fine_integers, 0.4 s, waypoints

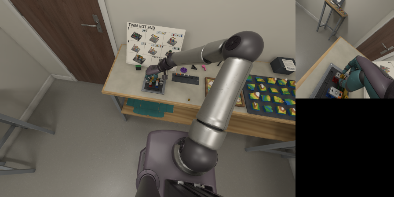R 523 214 84, 0 3 -100, 6 100 3, 10, tips 16 29 125, 16 63 125, 6 45 74, -9 40 66, -21 40 59. Base. Camera 7 163 791, 46 7 -88, 14 -99 0
52278,21441,8435,913,31373,514,963,1586,2949,12451,1568,6303,12526,634,4523,7437,-940,4035,6618,-2148,3956,5930,0,0,0

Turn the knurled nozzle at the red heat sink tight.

52280,21442,8434,915,31374,514,0,306,3725,12462,2750,5562,12540,631,4520,7426,-940,4035,6626,-2137,3957,5940,0,8,0
